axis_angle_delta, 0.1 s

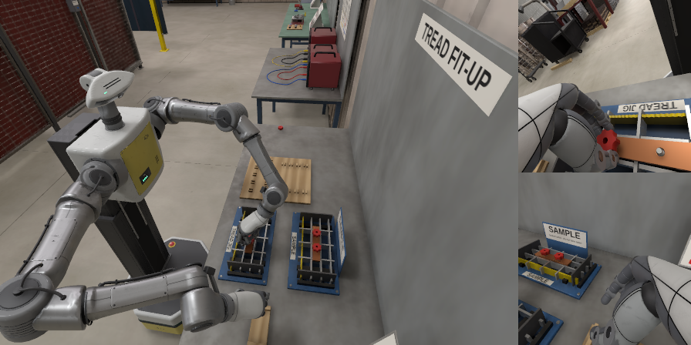R 630 -400 152, -5 49 -87, 99 10 0, 21, tips 14 25 134, 17 77 136, 7 47 80, -11 43 71. L 563 -144 62, 0 -2 -100, 80 60 -1, 24, tips 15 -29 134, 26 -68 135, 7 -69 135, -11 -47 60. Base. Camera 730 -753 959, -14 74 -66, 99 17 -3

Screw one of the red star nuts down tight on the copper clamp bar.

right position: -0.1 -0.2 0.0; rotation: 0.67 -0.74 -0.05 0.1; gripper: 2.1; thumb: 0.0 0.0 0.0; index: 0.1 0.0 0.0; middle: 0.0 0.0 0.0; ring: 0.0 0.0 -0.1
left position: 0.1 -0.1 0.0; rotation: 0.07 0.00 -1.00 15.6; gripper: 0.9; thumb: 0.0 -0.5 -0.1; index: 0.0 0.2 -0.1; middle: 0.0 0.2 -0.1; ring: 0.0 0.0 0.0
base: 0.0 0.0 0.0
